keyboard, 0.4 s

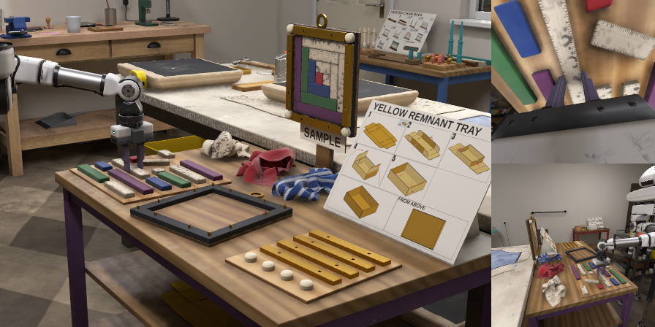R -317 613 2078, 1 100 0, 83 0 56, 31. Base. Camera 642, 0 28 96, 100 0 0

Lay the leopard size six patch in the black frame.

> d4 r28 s5 x30
